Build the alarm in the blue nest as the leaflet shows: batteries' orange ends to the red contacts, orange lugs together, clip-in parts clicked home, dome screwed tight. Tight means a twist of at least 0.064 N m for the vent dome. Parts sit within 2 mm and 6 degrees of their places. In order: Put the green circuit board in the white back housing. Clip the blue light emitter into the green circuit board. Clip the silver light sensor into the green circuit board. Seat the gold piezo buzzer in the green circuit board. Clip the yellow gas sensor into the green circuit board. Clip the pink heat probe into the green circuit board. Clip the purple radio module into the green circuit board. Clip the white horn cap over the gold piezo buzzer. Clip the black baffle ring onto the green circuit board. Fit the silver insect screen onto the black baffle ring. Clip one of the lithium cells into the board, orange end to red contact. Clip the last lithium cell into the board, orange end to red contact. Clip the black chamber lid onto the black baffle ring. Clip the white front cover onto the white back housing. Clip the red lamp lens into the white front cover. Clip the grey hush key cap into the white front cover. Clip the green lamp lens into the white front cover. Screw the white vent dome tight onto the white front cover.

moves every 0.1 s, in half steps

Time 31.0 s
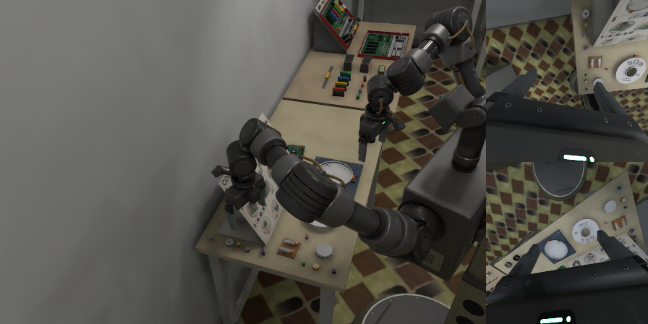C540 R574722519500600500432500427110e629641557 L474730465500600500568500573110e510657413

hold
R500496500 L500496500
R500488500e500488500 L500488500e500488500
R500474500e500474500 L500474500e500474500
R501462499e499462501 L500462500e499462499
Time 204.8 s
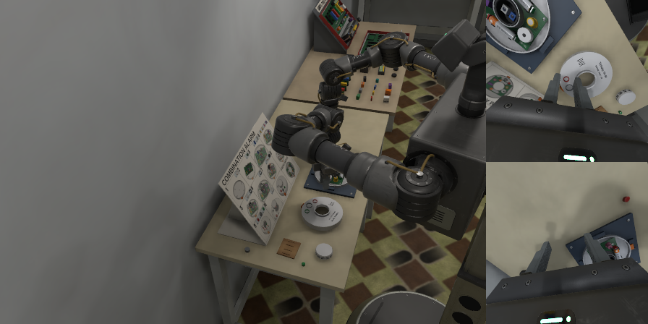C540 R556779618500600501578500437064e612686617 L541779542500600500516500401026e508684497

R555500520500510500500 B502500525
R556500520500510500500 B502500525
R557500520500510500500 B502500525
R558500522500510500500 B502500526
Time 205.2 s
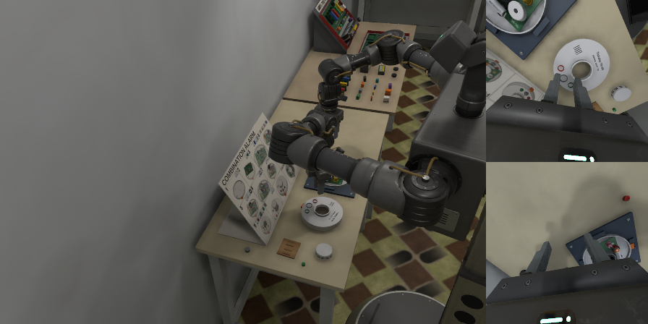C540 R556779618500600501578500437064e612686621 L535778535500600500524500403026e506684489

R559500522500510500500 L499500498 B502500526
R559500524499510498500 L499500498 B503500526
R559500522499510498500 B503500526
R558500523500512500500 B502500526
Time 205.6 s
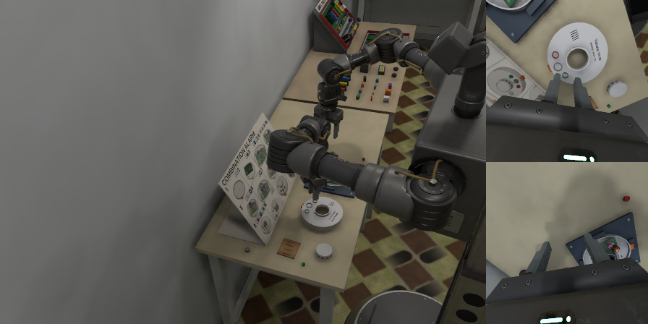C540 R556779618500600500578500437064e611686625 L529778529500600500531500405026e504684480

R560500523500512500500 B502500526
R560498522500510500500 B502500526
R559498521500510500500e559492516 B502500525
R558500522500510500500e557490516 B502500525
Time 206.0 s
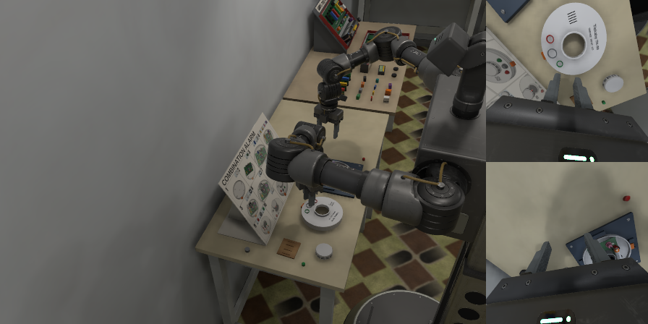C540 R556779618500600501578500437064e610686628 L525778521500600500538500408026e503684471

R560500522500510500500 L500500500 B503500525
R558500521500510500500 B503500525
R557500521499510498500 B502500524
R556500520499510498500 L501500502 B502500524
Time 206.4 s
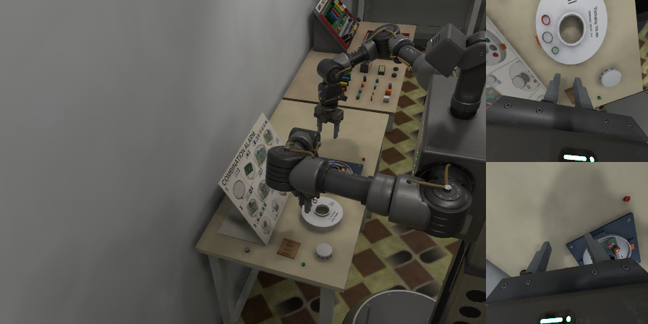C540 R556779618500600500578500437064e610685631 L520779514500600500545500411026e502684462

R555500519500510500500 B502500523
R555500520500510500500 L503500501 B502500522
R552500522500510500500 L501500502500502500500 B502500522
R551500521500510500500 B502500521
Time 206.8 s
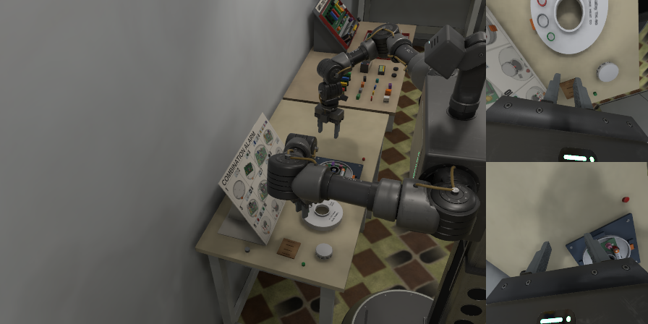C540 R557779618500600500577500437064e610685632 L517779508500600500550500414026e502684455

R550500519500510500500 L501498502 B501500520
R550500518500508500500 L501498502 B501500519
R546498516500508500500 L503498503 B502500519
R545498514500508500500 B502500518
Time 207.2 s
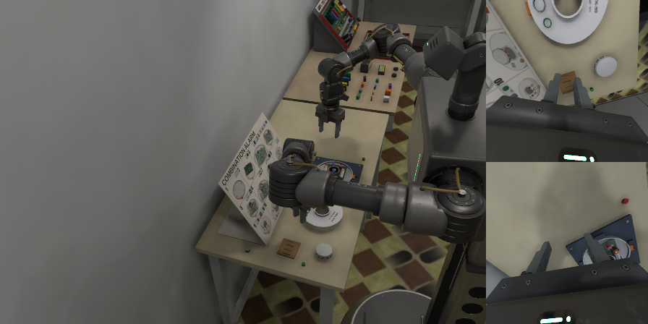C540 R558779619500600500577501436064e611685633 L515778503500600500555500416026e503684449

R541500516499508498500 L499502502 B501500517
R541500517500508498500 L499502502500502500500 B501500515
R541500515500506500500 L503500503 B502500515
R538500512500506500500 L503498503 B502500514
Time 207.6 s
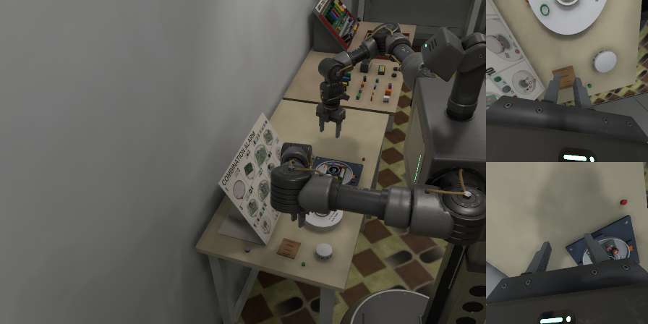C540 R559779619500600500577500436064e611684634 L513779498500600500558500419026e504684444

R533500511500506500500 L501500504 B501500513
R531500512500506500500 L499500504 B501500511
R530500510500506500500 L501500504500502500500 B501500510
R528500511 L503498504 B501500509
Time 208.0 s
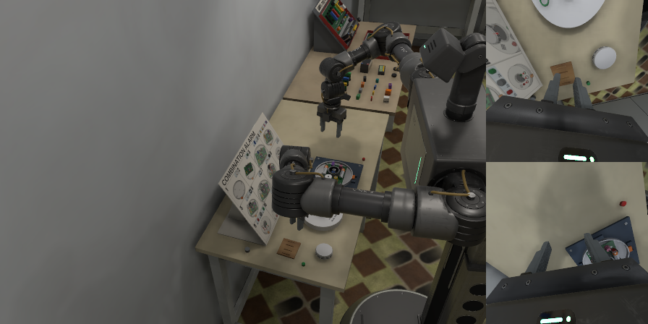C540 R560779619500600500576500435064e612684634 L512779496500600500560500420026e505684441

R524500508500504500500 L503500504 B500500509
R519498507500504500500 B500500507
R517498505500504500500 L501500504 B500500506
R517500507 L501500504500502500500 B501500504
